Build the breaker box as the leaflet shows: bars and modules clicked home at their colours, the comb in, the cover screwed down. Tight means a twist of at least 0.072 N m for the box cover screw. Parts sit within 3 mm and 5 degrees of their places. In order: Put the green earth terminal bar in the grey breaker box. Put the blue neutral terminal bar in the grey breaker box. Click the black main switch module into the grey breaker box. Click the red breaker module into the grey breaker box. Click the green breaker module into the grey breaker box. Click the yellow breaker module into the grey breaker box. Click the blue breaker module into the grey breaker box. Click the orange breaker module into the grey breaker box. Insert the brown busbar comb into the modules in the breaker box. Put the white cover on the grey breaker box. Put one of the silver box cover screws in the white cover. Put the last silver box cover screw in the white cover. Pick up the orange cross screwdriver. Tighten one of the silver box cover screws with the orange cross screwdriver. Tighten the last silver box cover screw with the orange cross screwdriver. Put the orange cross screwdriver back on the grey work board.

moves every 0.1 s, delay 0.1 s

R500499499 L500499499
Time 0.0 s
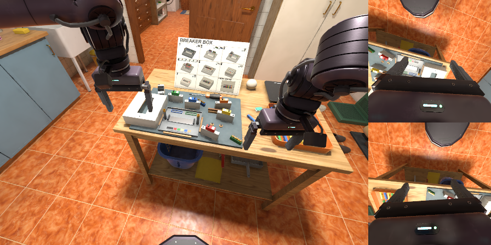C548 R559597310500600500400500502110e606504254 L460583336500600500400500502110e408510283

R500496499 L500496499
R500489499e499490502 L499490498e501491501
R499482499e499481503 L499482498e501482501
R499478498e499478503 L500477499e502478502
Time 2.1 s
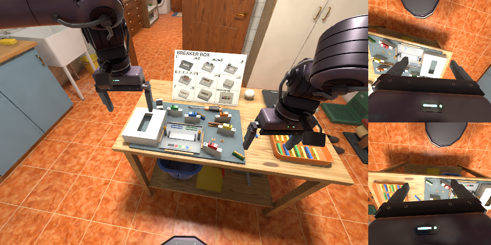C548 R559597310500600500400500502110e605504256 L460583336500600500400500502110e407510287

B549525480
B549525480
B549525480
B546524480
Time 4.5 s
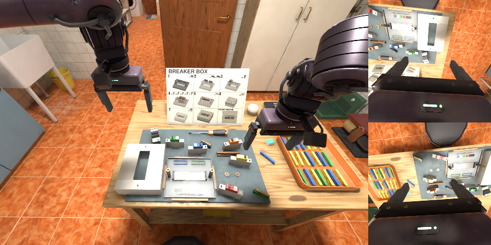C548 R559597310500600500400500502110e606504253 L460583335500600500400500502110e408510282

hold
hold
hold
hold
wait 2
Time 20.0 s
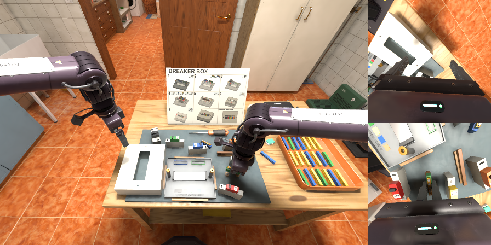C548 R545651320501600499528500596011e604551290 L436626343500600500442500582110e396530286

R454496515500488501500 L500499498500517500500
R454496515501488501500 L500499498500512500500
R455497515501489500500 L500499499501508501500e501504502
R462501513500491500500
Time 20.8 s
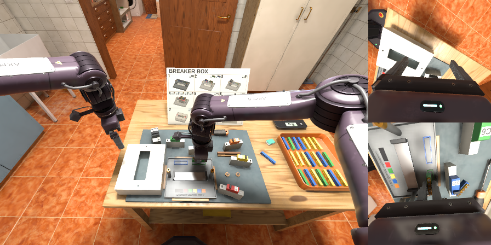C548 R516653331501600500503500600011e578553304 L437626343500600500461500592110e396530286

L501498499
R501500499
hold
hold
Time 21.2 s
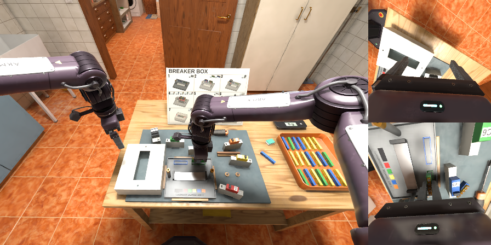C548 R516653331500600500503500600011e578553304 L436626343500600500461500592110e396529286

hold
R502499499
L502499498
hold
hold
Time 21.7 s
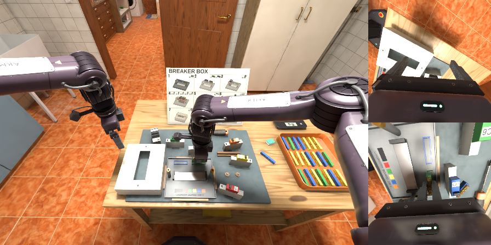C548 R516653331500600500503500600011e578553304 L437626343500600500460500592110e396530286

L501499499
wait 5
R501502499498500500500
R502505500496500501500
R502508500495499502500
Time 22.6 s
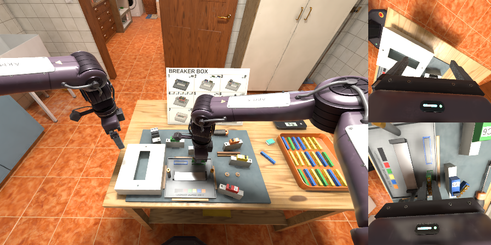C548 R516654331500600498503502600011e577554305 L437626343500600500460500592110e396530286

R501508500494499502500
R501507500494500502500
R502506500495500502500
R503503501
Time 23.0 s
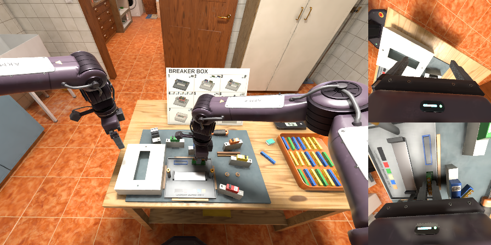C548 R517658332497599489503511599011e576556305 L437626343500600500460500592110e396529286

R503501501
R503501500504500498500
R502501499508500497500
R501502498508500497500
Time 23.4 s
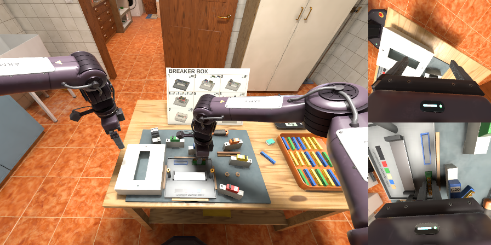C548 R517659332499600494502506600011e577556305 L437626343500600500460500592110e396530286

R501503498507500497500
R501504498
R501505499
hold
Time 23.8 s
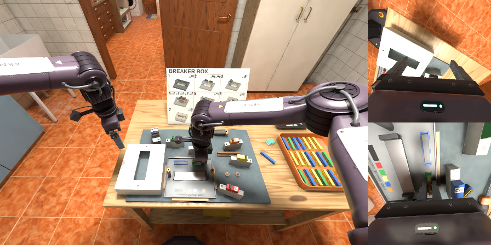C548 R517659332501600500502500600011e576556305 L437626343500600500460500592110e396530287

hold
R501502499
R501499499
R501498499
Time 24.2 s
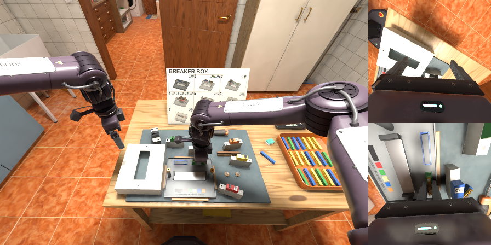C548 R517659332501600500502500600011e576556305 L437626343500600500460500592110e396530287

hold
hold
R501498499500500500514
R501498499500500500509
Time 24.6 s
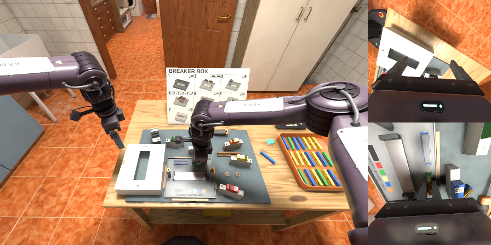C548 R517659332501600500502500600011e576556305 L437625343500600500460500592110e396529286

hold
hold
hold
R501499498
hold
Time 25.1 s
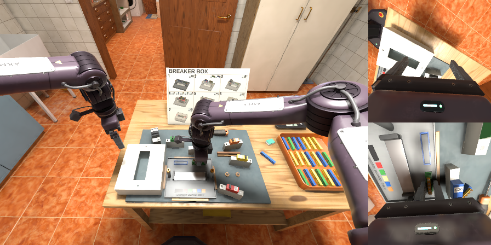C548 R517659332501600500502500600020e576556305 L437626343500600500460500592110e396529286

hold
R501494499
R501486499
R501476499
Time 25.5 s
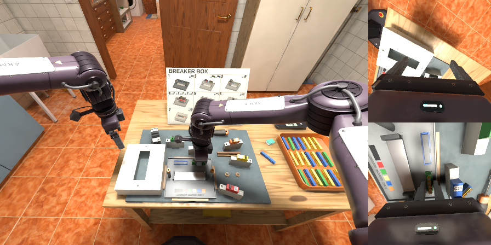C548 R517655332501600500502500600020e577554304 L437626343500600500460500592110e396529286

R501468498
R501465500500503500500e500477498
R502468502500507500540e499472497
R504478505500515500540e497481498
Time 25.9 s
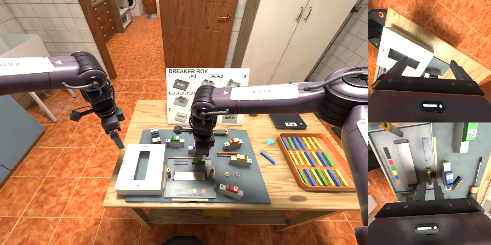C548 R517642332501600500507500600020e578544303 L437626343500600500460500592110e396530286

R505488508500524500540e496488499
R506494511500531500540e497495500
R507498512500535500540
R508500513501536500531
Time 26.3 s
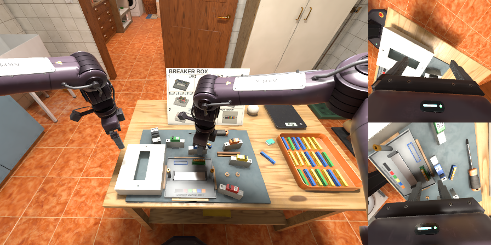C548 R520639337501600499550500587056e578542303 L437626343500600500460500592110e396530286

R508500512501535500500e497500501
R507499512500535500500e496499501
R507499513501536500500e499504501
R507500512501536500500
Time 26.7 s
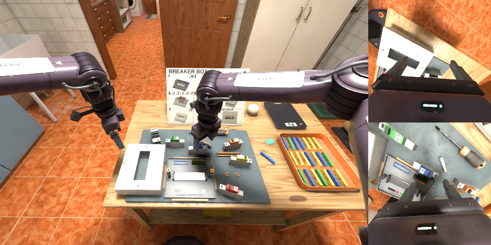C548 R523639344501600500591499541072e578543303 L437626343500600500460500592110e396530286

R507499513500536500500e496505502
R507502513500536500500e494502502
R507504512501535500500e495504502
R507508512501535500500
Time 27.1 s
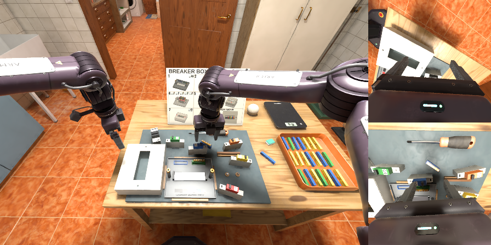C548 R525640349501600499600499495072e577544303 L437626343500600500460500592110e396530286

R507513512500535501500
R507516510500531501500
R505516509501525500500
R503512505501516500500
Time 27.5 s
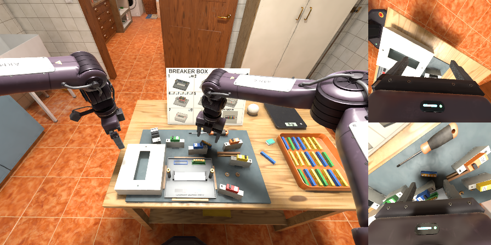C548 R528647355500600500585500447072e576551304 L437626343500600500460500592110e396529286

R502508501500508500500
hold
hold
hold
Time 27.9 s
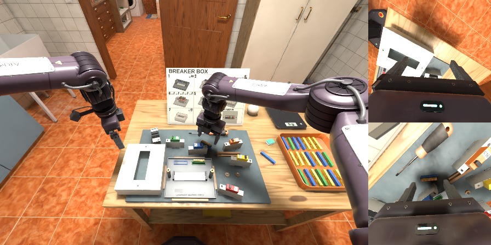C548 R528649355500600499583500444072e576553305 L437626343500600500460500592110e396530286

R501500499
hold
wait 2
R500502499
R500505499
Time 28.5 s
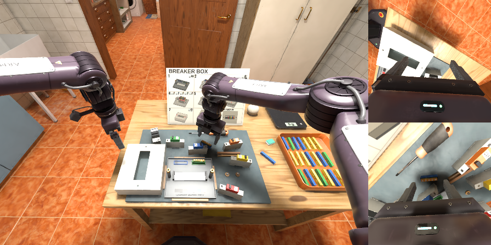C548 R528649355500600500583500444072e576554305 L437626343500600500460500592110e396530286

R501511499
R501516499
R501518499501499500500
R501517499
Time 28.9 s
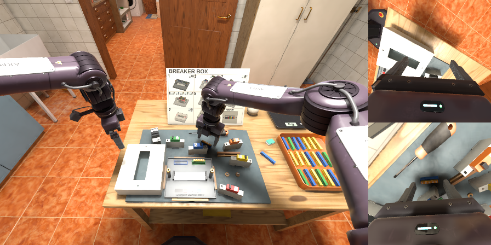C548 R528656356500600500583500444072e575557305 L437626343500600500460500592110e396530286

R500513499
R500508499
R501503499
hold
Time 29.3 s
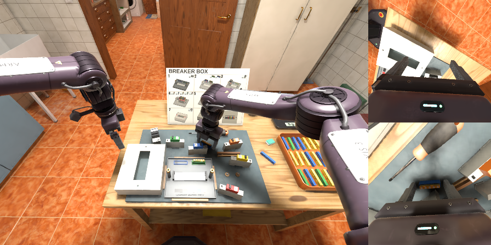C548 R528660356500600500583500444072e574560305 L437626343500600500460500592110e396530286

hold
R500499499500500500460
R500499499500500500460
R501499498500500500460
hold
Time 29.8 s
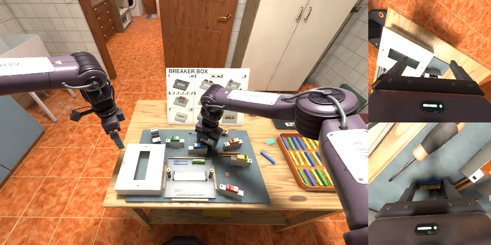C548 R528660356500600500583500444072e574560305 L437626343500600500460500592110e396530286

R501499499
R501499499500500500460
R501500499500500500490
R501500499500500500490
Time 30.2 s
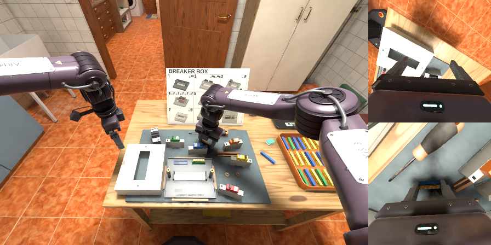C548 R528660356500600500583500444055e574560305 L437626343500600500460500592110e396530286

R500499498500500500490
hold
R501499499
hold
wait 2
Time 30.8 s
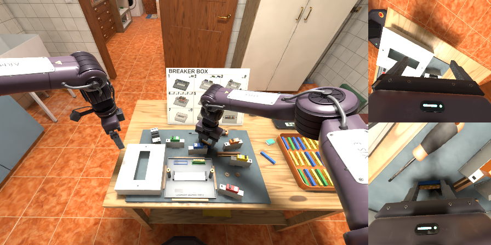C548 R528660356500600500583500444055e573560305 L437626343500600500460500592110e396530286

hold
R500494498
R499487497500499500500
R496476495500497500500
R491466492500495500500
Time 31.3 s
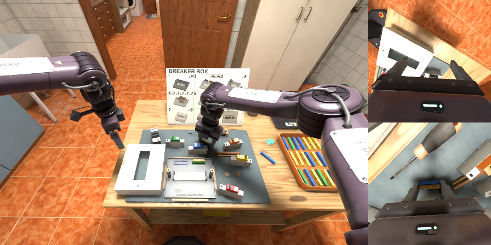C548 R527655355500600500584500446055e575556305 L437626343500600500460500592110e396530286

R486460487500493500500e496473500
R482460484500490500500e494468499
R479469482500488500500e492476499
R477481480499488500500e490487500
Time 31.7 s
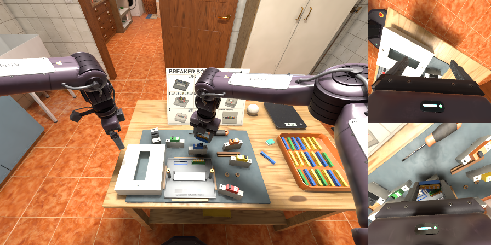C548 R519639349500600501591500459055e574545305 L437626343500600500460500592110e396530286

R474494479499487500500
R473507477500485500500
R471518476500484501500
R470523475500484501500
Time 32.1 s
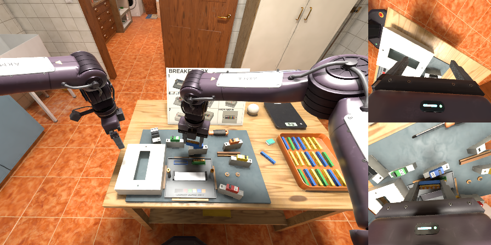C548 R505642338500600500599500483055e567545306 L437626343500600500460500592110e396530286

R474526478500486500500
R479525481500489500500
R487519488500493501500
R495512495
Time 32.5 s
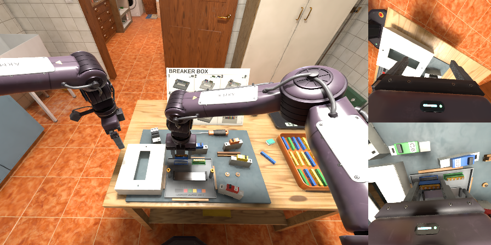C548 R497651332500600500600500497055e560550307 L437626343500600500460500592110e396529286

R500505498501499500500
R501501499
hold
hold
hold
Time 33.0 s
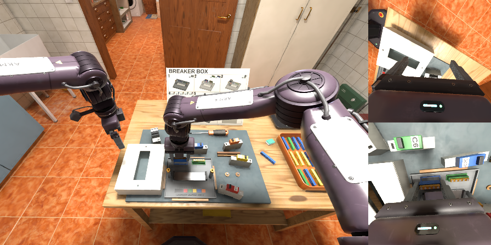C548 R497653332500600500600500498055e559551307 L437626343500600500460500592110e396529286

hold
hold
R501502499498500501500
R502505499495500502500
R502507500494500502500
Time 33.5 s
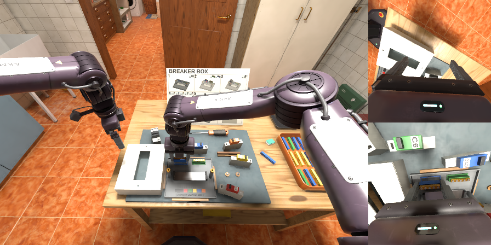C548 R497654332499600497600501498055e559553307 L437626343500600500460500592110e396529286

R501508500494500503500
R501507499494500503500
R502505499495500502500
R503503500
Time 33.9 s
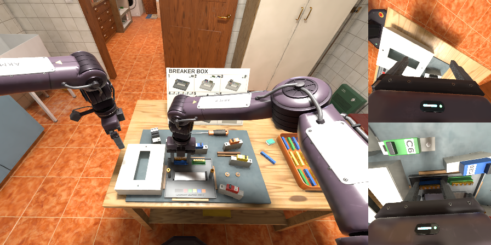C548 R497658332495599488600505498055e559556307 L437626343500600500460500592110e396529286

R503502501500500500500
R503501500504500498500
R501501498508500497500
R501502498508500497500
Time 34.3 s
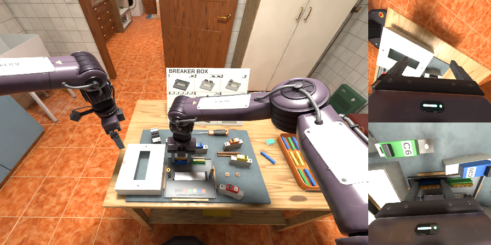C548 R497658333497600493600502498055e559555307 L437626343500600500460500592110e396529286

R501502498507500498500
R501503498
R501504498
R501504499
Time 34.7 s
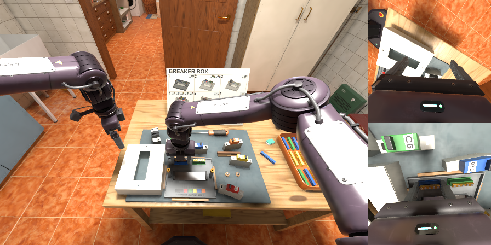C548 R497659333500600500600500498055e559555308 L437626343500600500460500592110e396530287

hold
R501501499
R501498499
hold
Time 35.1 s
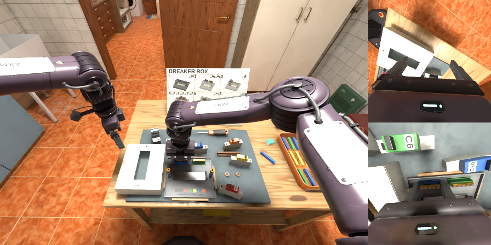C548 R497659333500600500600500498055e559555308 L437626343500600500460500592110e396530286

hold
hold
hold
R501498498500500500515
R501498498500500500509
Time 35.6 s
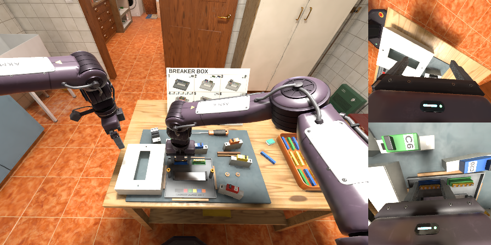C548 R497659332500600500600500498055e559555307 L437626343500600500460500592110e396529286

hold
hold
R501498499
hold
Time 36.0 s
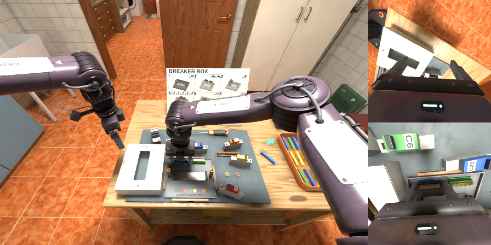C548 R497659332500600500600500498064e559555308 L437626343500600500460500592110e396529286

hold
hold
R501494498 L508502504500501500460
R502487498e501490500 L516505510500502500460
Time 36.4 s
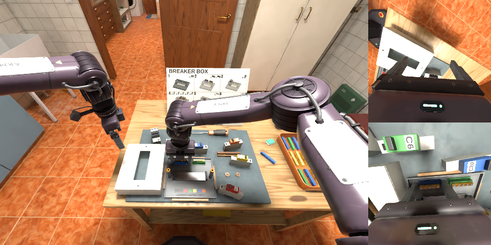C548 R497658332500600500600500498064e559554307 L438626344500600500461500592110e397530287

R509480497500501500500 L527508518500504500460
R518477495500502500500 L536512525500505500460
R531478492500503500500 L542514528500506500469
R541481488500504500500 L543514529500506500500
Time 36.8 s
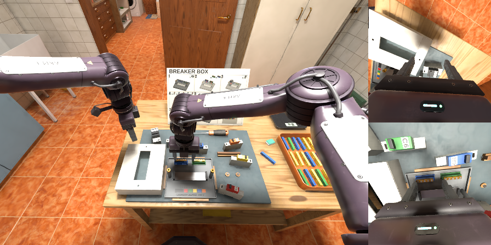C548 R505649330500600500600500495064e568548306 L452632354500600499468501595063e412533298

R546483486500505500500 L539515526501505500500e543521524
R548484486499506500500 L532515521501505500500e537522518
R547485485499506500500 L519512513
R547485485500506500500 L510508506
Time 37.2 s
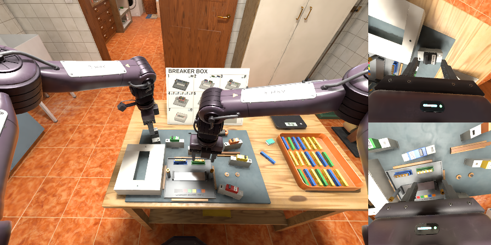C548 R527641323499600500599501486064e588543299 L466638364500600499474501597060e427540306

R547485485500505499500e541491475 L503504501
R547485486500505499500e538491472
R547485486500506500500e537494468
R548485486499506500500
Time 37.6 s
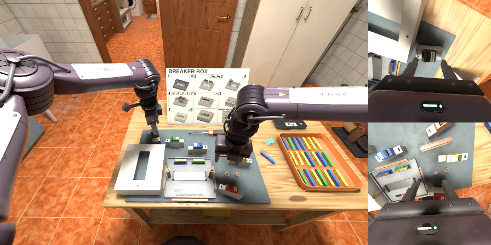C548 R546635318499600500598501478064e607540285 L467639365500600500474500597060e428541307

R547484486499505500500 L500499499500501500500
R547485486500505499500
R545486487500505499500
R541486488500505499500e519498464
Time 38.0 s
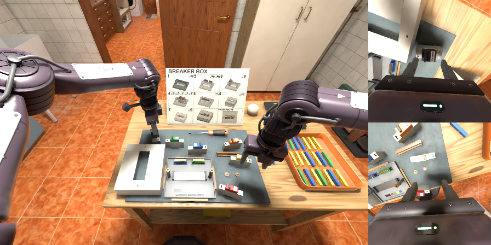C548 R569628312499600500595501470064e621542266 L466639365500600499475501597060e428541307

R531489490500504499500
R519493494
R509497497499501500500
hold
